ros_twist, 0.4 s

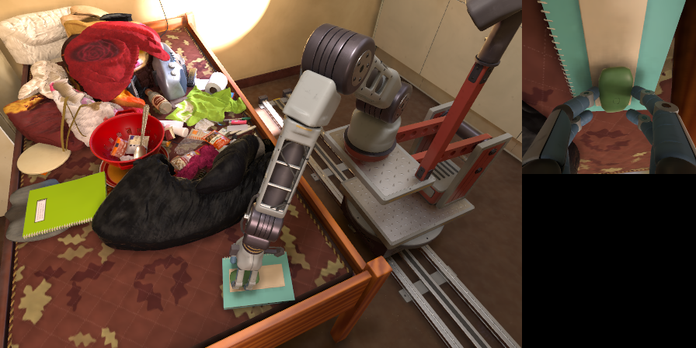R 883 207 651, 26 -8 -96, 31 95 0, 44, tips 19 -20 151, 18 40 152, -18 34 147, -18 -34 147. Base. Camera 981 592 1504, -26 -61 -74, -91 40 -1

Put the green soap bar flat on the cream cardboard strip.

twist: {linear: {x: 0.000, y: -0.001, z: -0.008}, angular: {x: 0.00, y: 0.00, z: 0.00}}
gripper: {position: 0.030}
thumb: {thumb_x: 0.000, thumb_y: 0.000, thumb_z: 0.000}
index: {index_x: 0.000, index_y: 0.000, index_z: 0.000}
middle: {middle_x: 0.000, middle_y: 0.000, middle_z: 0.000}
ring: {ring_x: 0.000, ring_y: 0.000, ring_z: 0.000}
cmd_vel: {linear: {x: 0.000, y: 0.000}, angular: {z: 0.000}}
